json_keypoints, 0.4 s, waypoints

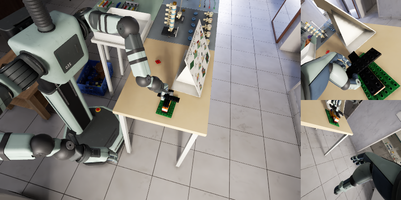R 453 -292 151, 0 0 -100, 82 57 0, 81, tips 13 -10 103, 18 89 104, 3 90 105, -11 90 102. L 549 170 83, 22 -8 -97, 9 -99 10, 17, tips 14 -19 91, 14 -58 92, 5 -38 53, -8 -36 47. Base. Camera 710 -426 908, -22 53 -82, 91 42 3
{"right": {"points": [453.1, -291.1, 271.3, 411.7, -320.3, 151.5, 494.2, -262.8, 151.2], "thumb": [12.5, -10.4, 103.3], "index": [17.8, 89.0, 104.3], "middle": [3.3, 89.6, 105.3], "ring": [-10.5, 89.9, 102.2]}, "left": {"points": [522.4, 179.2, 199.8, 550.8, 151.7, 85.0, 547.6, 188.0, 81.4], "thumb": [13.6, -18.6, 91.2], "index": [14.1, -57.9, 91.8], "middle": [5.1, -37.7, 53.2], "ring": [-8.3, -36.1, 47.2]}, "base": [0.0, 0.0, 0.000]}

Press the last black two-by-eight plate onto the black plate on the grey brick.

{"right": {"points": [452.7, -290.8, 271.4, 411.7, -320.0, 151.4, 494.2, -262.5, 151.4]}, "left": {"points": [521.4, 178.2, 197.9, 550.8, 158.9, 82.7, 548.8, 180.5, 80.6], "thumb": [13.7, -24.7, 89.1], "index": [15.1, -50.6, 89.0], "middle": [5.1, -37.8, 53.1], "ring": [-8.2, -35.2, 47.9]}, "base": [-0.4, 0.0, 0.000]}
